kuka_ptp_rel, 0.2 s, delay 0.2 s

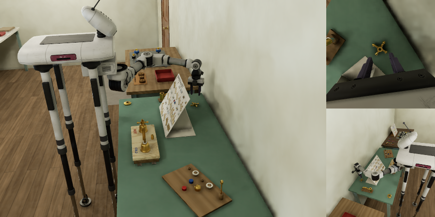R joints -60 98 95 87 82 86 92, 785 168 105, -1 0 -100, 89 -46 -1, 47. Torso joints 673. Base. Camera 322 -1750 1027, 10 88 -47, 99 -13 -3

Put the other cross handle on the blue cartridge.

PTP_REL {A1 -0.01, A2 -0.04, A3 0.05, A4 0.10, A5 0.05, A6 -0.07, A7 -0.08}
